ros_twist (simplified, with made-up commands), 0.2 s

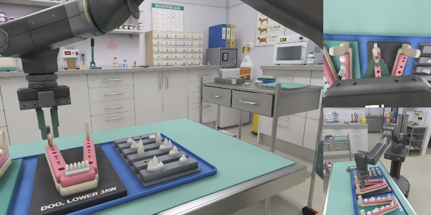R 806 -92 93, 0 0 -100, -72 -69 0, 16. Base. Camera 422 377 269, 18 -96 -21, -98 -18 -2

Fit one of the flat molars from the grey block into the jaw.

twist: {linear: {x: -0.001, y: 0.003, z: -0.015}, angular: {x: 0.00, y: 0.00, z: 0.00}}
gripper: {position: 0.000}
cmd_vel: {linear: {x: 0.000, y: 0.000}, angular: {z: 0.00}}
